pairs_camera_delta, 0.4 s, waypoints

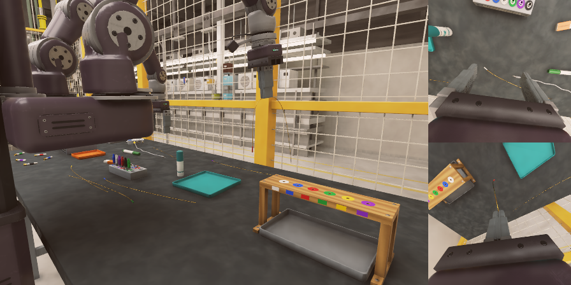R 146 -136 677, 12 96 24, -42 -17 89, 0. L -237 -57 1053, 0 98 18, -75 -12 65, 94. Base. Camera 295, -1 -98 -19

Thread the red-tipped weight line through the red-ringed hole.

R: position x=+59 y=+6 z=-102 rotation rx=+0.7 ry=-17.5 rz=-5.4 grip=+2 | L: position x=+0 y=+0 z=+0 rotation rx=+0.1 ry=+0.0 rz=+0.0 | base forward=+0 left=+0 turn_left=+0.0
